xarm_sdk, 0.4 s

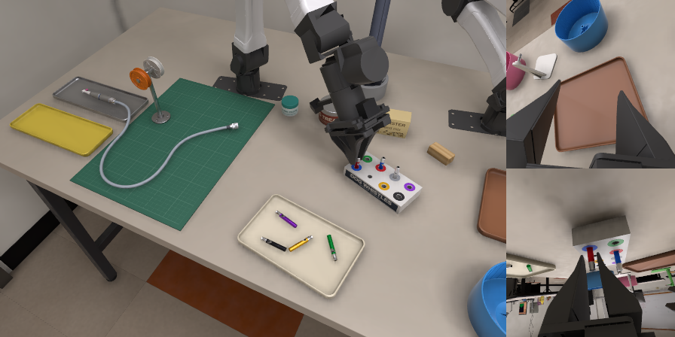R 292 10 45, 36 50 -79, -81 59 0, 17. L 284 307 118, 82 -1 -57, -41 -70 -59, 75. Camera 839 13 602, -62 -26 -74, -32 95 -6
right.set_servo_cartesian([291.6, 9.8, 45.3, -179.9, 37.9, -125.8])
right.set_gripper_position(193)
left.set_servo_cartesian([284.4, 306.5, 118.1, -134.1, -35.3, -61.3])
left.set_gripper_position(850)

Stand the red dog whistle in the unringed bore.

right.set_servo_cartesian([292.9, 12.0, 37.3, -179.8, 37.7, -125.7])
right.set_gripper_position(0)
